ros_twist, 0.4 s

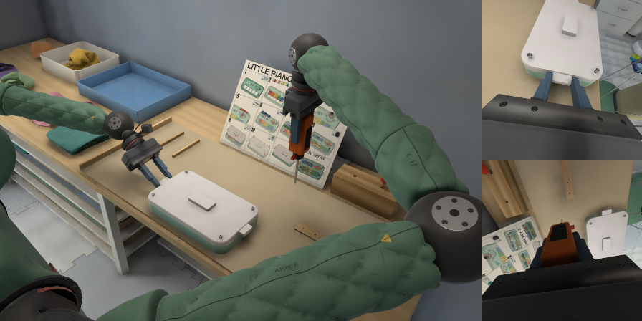R 761 -145 266, 1 0 -100, -100 -5 -1, 42. L 565 190 53, 5 -82 -57, -100 -6 0, 36. Camera 33 -596 802, 60 54 -59, 67 -74 1

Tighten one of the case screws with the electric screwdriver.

right_twist: {linear: {x: -0.207, y: 0.095, z: -0.002}, angular: {x: 0.00, y: 0.00, z: 0.00}}
right_gripper: {position: 0.032}
left_twist: {linear: {x: 0.000, y: 0.000, z: 0.000}, angular: {x: 0.00, y: 0.00, z: 0.00}}
left_gripper: {position: 0.026}
